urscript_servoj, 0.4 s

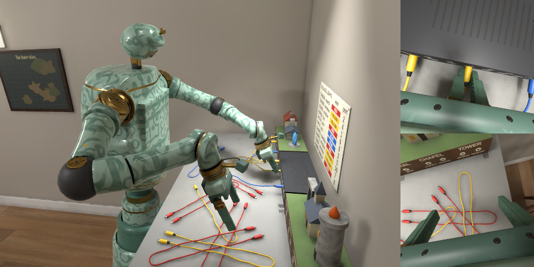R joints 54 74 -52 121 91 -92 73, 463 -361 173, 38 -1 -93, -2 -100 0, 110. L joints 67 24 -78 78 64 -80 80, 613 130 45, 46 -1 -89, -2 -100 0, 12. Torso joints 338. Base. Camera 516 -972 641, -20 91 -36, 98 20 -5
servoj([0.9431, 1.2955, -0.9015, 2.1184, 1.5810, -1.5986, 1.2708]) # right
rq_move(0) # right
servoj([1.1721, 0.4185, -1.3632, 1.3620, 1.1098, -1.3943, 1.3998]) # left
rq_move(228) # left
set_torso([0.338])
set_base([0.000, 0.000, 0.0000])

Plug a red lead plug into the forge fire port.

servoj([1.1750, 0.4253, -1.3619, 1.3822, 1.1174, -1.4119, 1.4135]) # left
rq_move(207) # left
set_base([0.000, 0.000, 0.0002])
